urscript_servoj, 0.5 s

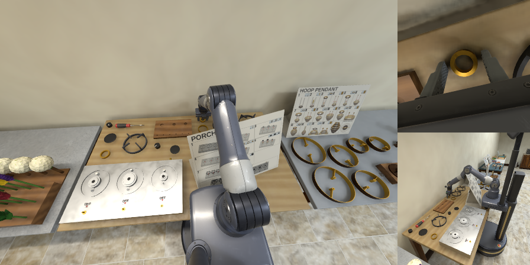R joints -5 72 53 -1 43 6, 696 58 15, 20 0 -98, 0 -100 0, 57. Torso joints 582. Base. Camera 15 148 778, 59 -5 -81, -9 -100 0
servoj([-0.0957, 1.2631, 0.9312, -0.0247, 0.7450, 0.1134])
rq_move(123)
set_torso([0.582])
set_base([0.000, 0.000, 0.0000])

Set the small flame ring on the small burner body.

servoj([-0.0958, 1.2624, 0.9324, -0.0273, 0.7420, 0.1150])
rq_move(251)
set_base([0.000, 0.000, -0.0001])
